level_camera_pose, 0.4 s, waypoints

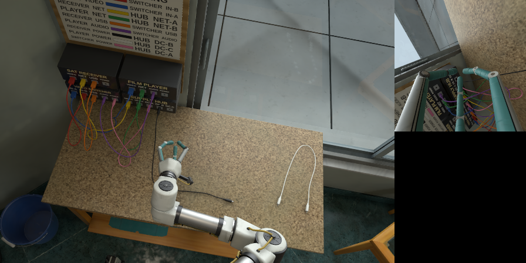R 14 1193 525, 11 55 83, -82 52 -24, 16, tips 0 -15 200, 12 7 200, -12 7 199. Base. Camera 1419, 8 89 44, 100 -8 0
R503798381511555583418552476016t500500500i500500500m500500500 B500500500

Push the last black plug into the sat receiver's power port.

R517799370530582548417547471016t500499500m500501500
